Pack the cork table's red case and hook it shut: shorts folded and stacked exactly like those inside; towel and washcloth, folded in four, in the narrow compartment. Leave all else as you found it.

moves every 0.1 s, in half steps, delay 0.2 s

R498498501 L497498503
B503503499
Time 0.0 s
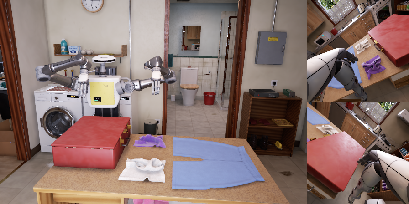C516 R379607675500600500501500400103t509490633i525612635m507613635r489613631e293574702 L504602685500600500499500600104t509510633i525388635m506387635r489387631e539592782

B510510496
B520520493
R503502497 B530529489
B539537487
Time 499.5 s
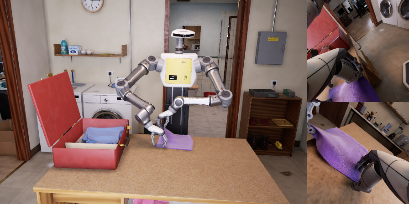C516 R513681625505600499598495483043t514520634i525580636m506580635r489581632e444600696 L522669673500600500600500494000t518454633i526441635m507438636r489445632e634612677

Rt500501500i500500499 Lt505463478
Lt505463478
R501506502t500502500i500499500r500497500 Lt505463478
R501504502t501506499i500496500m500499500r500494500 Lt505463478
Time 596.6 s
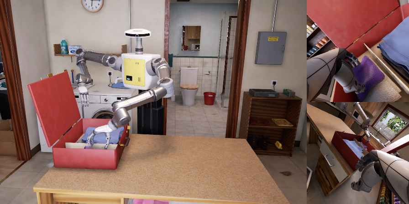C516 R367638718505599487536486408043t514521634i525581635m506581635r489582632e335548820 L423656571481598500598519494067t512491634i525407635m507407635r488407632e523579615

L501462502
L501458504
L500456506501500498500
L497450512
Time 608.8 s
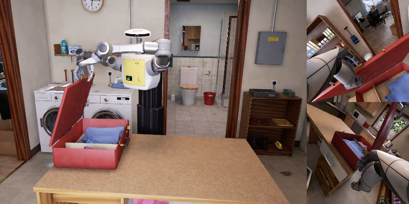C516 R367638718506599487536486408043t514521634i525581635m506581635r489582632e335548820 L398569613486599500599514495028t516466632i525423635m507421634r488421631e519522619

L529508500i501499501m500500501r500501501
L529510500t499508501i501501500m500501500r500502500
L530510498501500502500t500502500
L529512500t500497500i500502500m500501500r500502500
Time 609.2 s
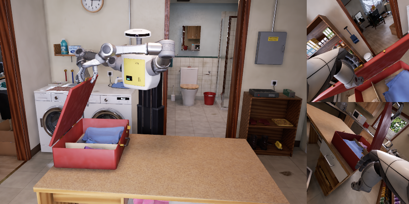C516 R367638718506599487536486408043t514521634i525581635m506581635r489582632e335548820 L403571613486599500599514495036t514474634i525422636m507422636r488422632e524523619

L530510498t501493499i499503500m500501500r500505500
L529512500t501488498i499506499m500503499
L529512500t501485496i499509498m500504499r500502499e520500503
L529512500t500493498i500505498m500502499r500502499
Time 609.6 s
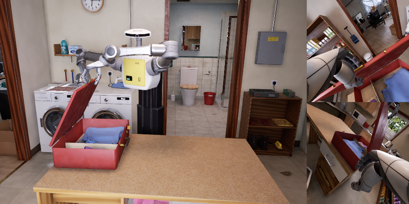C516 R367638718506599487536486408043t514521634i525581635m506581635r489582632e335548820 L409573612485599501599515495030t515470634i525424636m507423635r488425631e530525619

L527512499t498509502i500500501m500501501r500499500
L527512499499500502500t498511503i500497501m500500501r500500501
L527514499t499506502m500499501r500501501
L527514499t500496499i500502499m500500499r500503500
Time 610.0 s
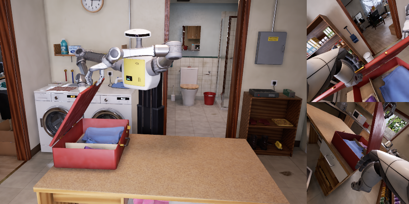C516 R367638718506599487536486408043t514521634i525581635m506581635r489582632e335548820 L413576612485599501599515495020t517463632i525427635m507426635r488427631e533525620

L527516501t501490498i500505499m500502499
L527516501t501488497i500507499m500503499r500503499
L527516499t500489496i499507498m500503499
L525514501t499499499i500503499m500501500
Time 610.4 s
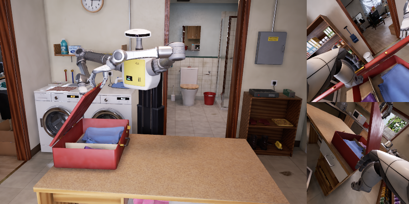C516 R367638718506599487536486408043t514521634i525581635m506581635r489582632e335548820 L418579612484599500599516495020t517463633i525427635m507426635r488429631e539527621

L525516501499500502500t499502501i500503499m500501500
L525516499t499500501
L525516501t499498500i499504500m500502500
L523514500t499498500
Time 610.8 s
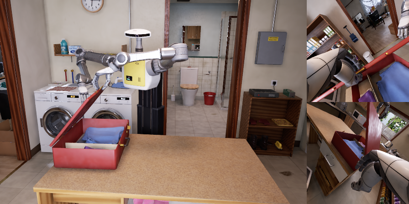C516 R367638718506599487536486408043t514521634i525581635m506581635r489582632e335548820 L423583612483599500598517495015t517460632i525429634m507428634r488430631e544529621

L521514500502500501500t499497499i500505499m500502500
L521514500t500495499i500505499m500502500
L521514500501500504500t500493498i500506499m500503500
L520514501498500506500t500496499i499504499m500502500
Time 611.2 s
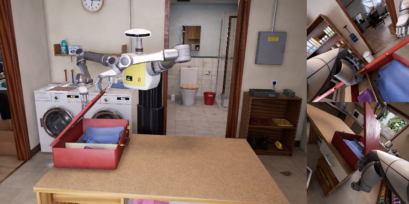C516 R367638718506599487536486408043t514521634i525581635m506581635r489582632e335548820 L427586611483598501598517495014t517460632i525430635m507429635r488430631e547530622

L520516501500500506500t499499499i500503499
L520514501500500506500t499500500i500501500m500501500r500499500
L515508500t499501500
Lt499502501i500501500m499500500
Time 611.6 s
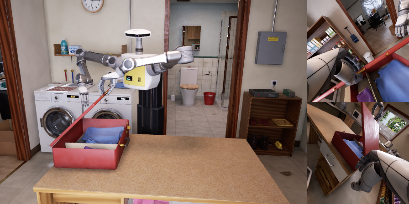C516 R367638718506599487536486408043t514521634i525581635m506581635r489582632e335548820 L430589611478598501597522495015t517461633i525430635m507429635r488430631e552532623

Li500501500r500499501
Lt499502501
Lm501501500
L501500502r500501500
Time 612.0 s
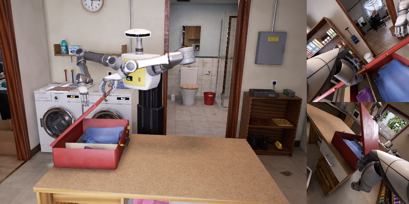C516 R367638718505599487536486408043t514521634i525581635m506581635r489582632e335548820 L431590611477597501597523495018t516463634i525430636m506429635r488429631e553533624

L504502501t499504500
L508506502501500502500m500501500
hold
L506502502499500502500
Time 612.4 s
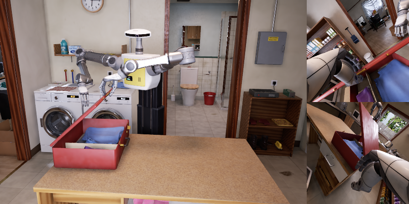C516 R367638718505599487536486408043t514521634i525581635m506581635r489582632e335548820 L431590611477597501597523495021t516467634i525430636m507430635r488430632e553533624

hold
L504500501
hold
Lm499501500
L506504502499500502500
L512510501500500506500
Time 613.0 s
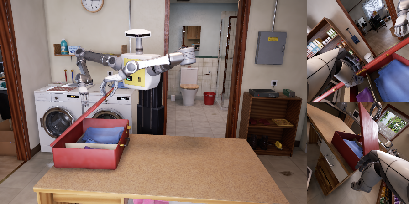C516 R367638718505599487536486408043t514521634i525581635m506581635r489582632e335548820 L432591611476597501597524495022t515468634i525430636m507430635r488430632e554533624

L518516501500500506500
L519518499500500506500i500501500
L519518499502500509500
L516518500502500509500
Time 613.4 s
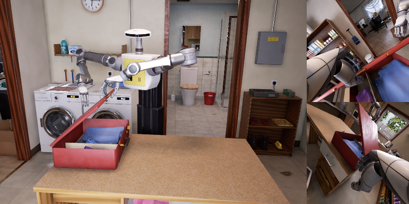C516 R367638718505599487536486408043t514521634i525581635m506581635r489582632e335548820 L434593611473596501596527495022t515468634i525430636m506430635r488430632e557535625

L516518500500500508500m501500499
L516518500500500506500
L518520501500500508500m501500500
L520522501500500508500i499501499
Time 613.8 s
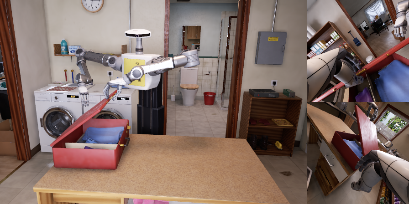C516 R367638718505599487536486408043t514521634i525581635m506581635r489582632e335548820 L437597610467594501594533495021t515468634i525431636m506430635r488430632e561538626

L522526502502500509500
L521526500501500511500i500500499
L521526500499500510500m499500500
L518526501500500508500
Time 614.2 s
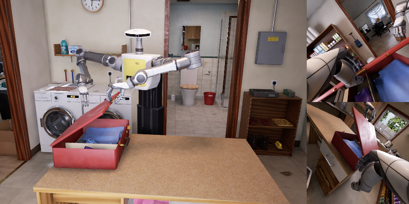C516 R367638718505599487536486408043t514521634i525581635m506581635r489582632e335548820 L440602610462592502592539495021t515468634i524431635m507430635r488430632e565541628

L518526501502500509500
L518528501501500511500i500501501
L518528501501500511500
L518528501500500508500i500500501
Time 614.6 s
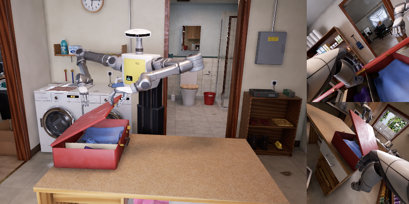C516 R367638718505599487536486408043t514521634i525581635m506581635r489582632e335548820 L444607610455589502589545496022t515468634i525430635m506430635r488430632e569546629

L516526502500500508500
L514526502501500511500
L514528502501500511500
L515530500501500511500
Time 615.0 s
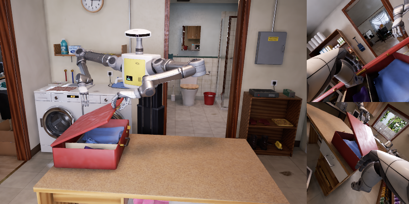C516 R367638718505599487536486408043t514521634i525581635m506581635r489582632e335548820 L447613610449586502586551496022t515468634i525430636m506430635r488430632e573555631

L514530502500500508500
L514530502500500508500i500501499
L514528502499500510500
L512530501501500511500e514564518
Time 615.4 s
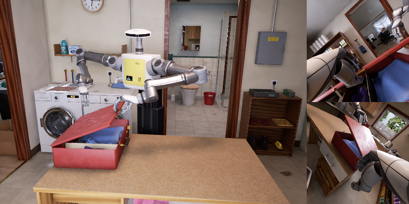C516 R367638718505599487536486408043t514521634i525581635m506581635r489582632e335548820 L449619610443582503582557496022t515468634i525430636m506430635r488430632e577567634

L513530499501500511500e510558517
L512528501501500511500e505560518
L512526501500500508500e507558521
L510524503500500506500e503556519
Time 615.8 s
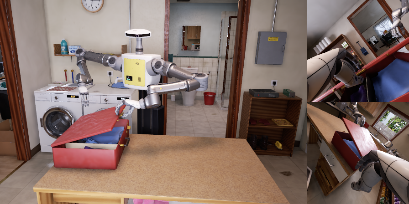C516 R367638718505599487536486408043t514521634i525581635m506581635r489582632e335548820 L451625610437578503578563496022t515468634i525431635m506430635r488430632e579579638

L508522502500500506500e500548516
L506522502500500508500e498546516
L506522500500500508500e498544516
L506524500500500508500i500500501
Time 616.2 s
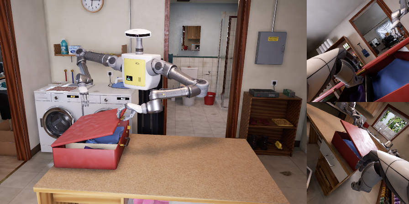C516 R367638718505599487536486408043t514521634i525581635m506581635r489582632e335548820 L453630610433574503574567496022t515468634i525431635m506430635r488430632e581589642

L506524502500500506500
L508522502502500507500
L506518502500500506500e494550523
L506518502500500506500e493550525
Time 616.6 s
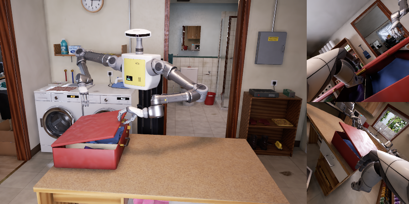C516 R367638718505599488536486408043t514521634i525581635m506581635r489582632e335548820 L454634610430571503571570496022t515468634i525430636m506430635r488430632e580596645

L503516503e493540519
L504514501501500504500i500501499e492532514
L504514501500500506500e492528512
L504514501
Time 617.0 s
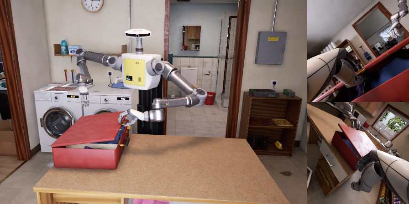C516 R367638718505599487536486408043t514521634i525581635m506581635r489582632e335548820 L454638610427568504568573497022t515468634i525430636m506430635r488430632e579607651

L503516503499500504500
L504516501499500504500
L504514501500500506500
L504514501500500506500
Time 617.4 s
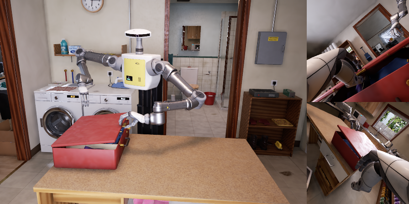C516 R367638718505599487536486408043t514521634i525581635m506581635r489582632e335548820 L455641610424565504565576497022t515468634i525431635m506430635r488430632e578611654

L503512503
L501510502501500502500
L502508501501500502500
L502506501
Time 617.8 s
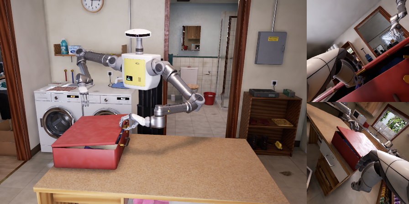C516 R367638718505599487536486408043t514521634i525581635m506581635r489582632e335548820 L455644610422563504563578497022t515468634i525431635m506430635r488430632e577615656

L501504502499500502500
hold
hold
hold
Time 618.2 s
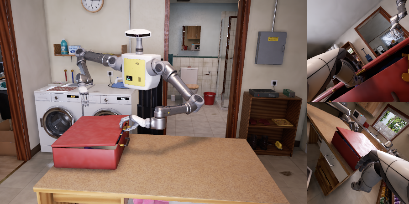C516 R367638718505599487536486408043t514521634i525581635m506581635r489582632e335548820 L455646610421561504561579497021t515468634i525431635m506430635r488430632e576618657

hold
hold
L499498502
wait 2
L500498500
hold
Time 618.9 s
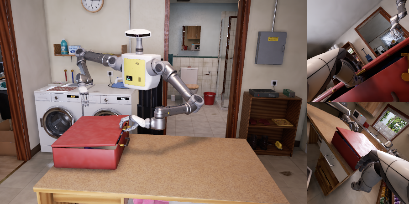C516 R367638718505599487536486408043t514521634i525581635m506581635r489582632e335548820 L455646610421562504561579497021t515468634i525431635m506430635r488430632e576618657

hold
L501500502
L503504503499500502500
L503506503
L504506501499500504500
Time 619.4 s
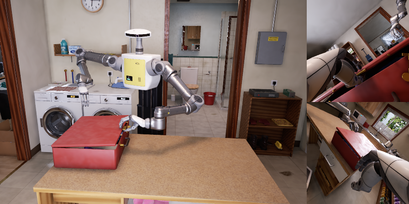C516 R367638718505599487536486408043t514521634i525581635m506581635r489582632e335548820 L455646609421561504561579497021t515468634i525431635m506430635r488430632e576618657

L502506501i500499500
L501506502
L501506502499500502500
L502506501501500502500
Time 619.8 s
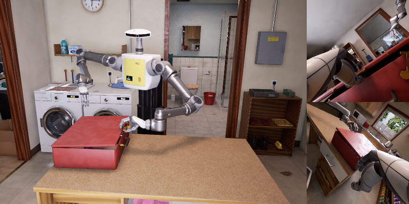C516 R367638718505599487536486408043t514521634i525581635m506581635r489582632e335548820 L455647609420560504560580497022t515468634i525430635m506430635r488430632e575620659

L502506501501500502500i500501500m501500500
L501504502
L501504502499500502500
hold
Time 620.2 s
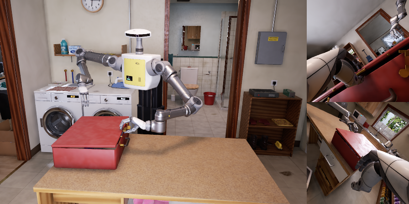C516 R367638718505599487536486408043t514521634i525581635m506581635r489582632e335548820 L455649609419559504559581497022t515468634i525430635m507430635r488430632e574622660

L502502501
L502502501499500502500
L501504502
L501504502
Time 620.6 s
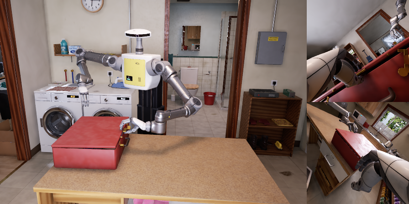C516 R367638718505599487536486408043t514521634i525581635m506581635r489582632e335548820 L455649609419558504558581497022t515468634i525430635m507430635r488430632e573623660

hold
L500502500
L500502500
L501504502
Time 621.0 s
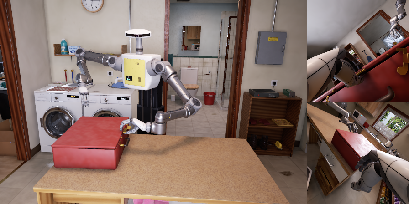C516 R367638718505599487536486408043t514521634i525581635m506581635r489582632e335548820 L455650610418557504557582497022t515468634i525430635m507430635r488430632e573624661

L501502502
L501502502
hold
hold
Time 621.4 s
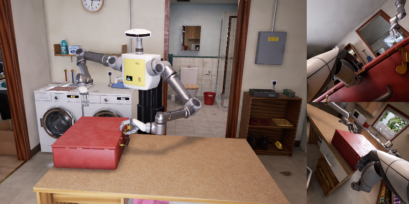C516 R367638718505599487536486408043t514521634i525581635m506581635r489582632e335548820 L455651610418557504557582497022t515468634i525430635m507430635r488430632e572624661

L502498501t500501500i500499500m499499500r500499500
L504496499t500502500i499498500m499498500r500498500
L504492499t500503500i499498500
L506492500i500498500r500498500
L508494500t500503500i501497500m500498500r500497500
L508494500i501498500r500498500
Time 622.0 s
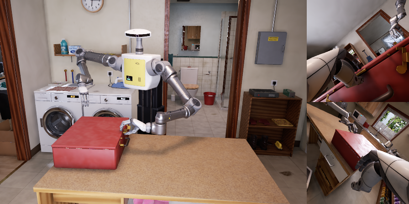C516 R367638718505599487536486408043t514521634i525581635m506581635r489582632e335548820 L456650609418557504557582497026t515470634i524428635m506428635r488428632e573624661

L509494498t499503500i500497500m500496500r500497500
L509494496t500502500i500499500m500498500r500499500
L510496494t499504500i500497500m500496500r500496500
L510496492t500502500i500498500m500499500r500498500
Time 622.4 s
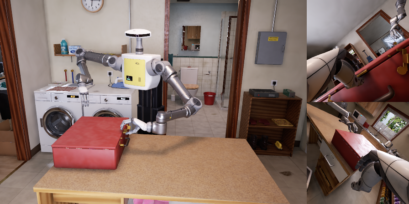C516 R367638718505599487536486408043t514521634i525581635m506581635r489582632e335548820 L457649609418557504557582497032t515473634i525425635m506425635r488424632e574623661

L509496490t499504500i500496500m500496500r500496500
L508496488t500501500i500498500m500499500r500499500
L508496488502500501500t499504500i500496500m500496500r500496500
L507498490t500501500i500499500m500499500r500499500
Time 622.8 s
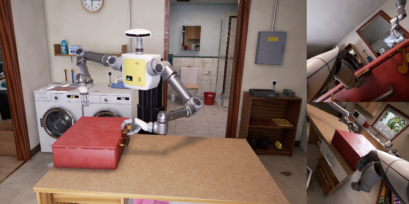C516 R367638718505599487536486408043t514521634i525581635m506581635r489582632e335548820 L459649607418557504557582497039t514477634i525421635m506421635r488421632e574623661

L506498487t499504500i500496500m500496500r500496500
L505496483t500501500i500499500m500499500r500499500
L503496476t499504500i500496500m500496500r500496500
L498498470t500501500i500499500m500499500r500499500
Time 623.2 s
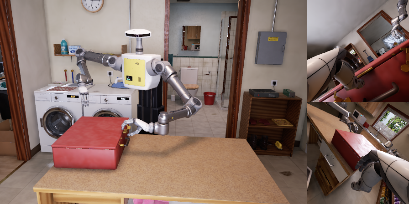C516 R367638718505599487536486408043t514521634i525581635m506581635r489582632e335548820 L460649604418557505557582498046t514480634i525418635m506418635r488418632e573623659

L497500466t499504500i500496500m500496500r500496500
L496498463t500501500i500499500m500499500r500499500
L496498462t499504500i500496500m500496500r500496500
L496498462t500501500i500499500m500499500r500499500
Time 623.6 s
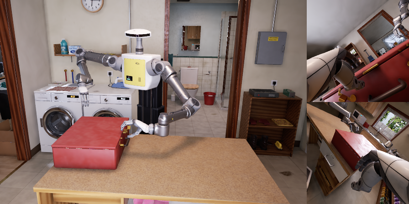C516 R367638718505599487536486408043t514521634i525581635m506581635r489582632e335548820 L460649597418557505557582497052t513483634i525415635m506415635r488414632e568623656

L496500462t499504500i500496500m500496500r500496500
L496498462t500501500i500499500m500499500r500499500
L496500463t499504500i500496500m500496500r500496500e471490471
L498500464t499507500i500494500m500494500r500494500
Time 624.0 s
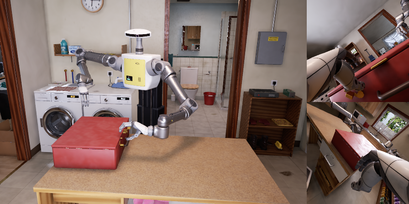C516 R367638718505599487536486408043t514521634i525581635m506581635r489582632e335548820 L459649589418557505557582498058t513486634i525412635m506412635r488411632e562623651

L497502466498500499500t499508500i500492500m500492500r500492500
L498504470
L497506472
L499506473
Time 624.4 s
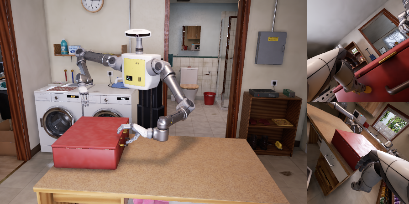C516 R367638718505599487536486408043t514521634i525581635m506581635r489582632e335548820 L458650581418557505557582497072t511493634i525404635m506405635r488404632e556622646

L499506473
L499506475
L496506476
L495506480
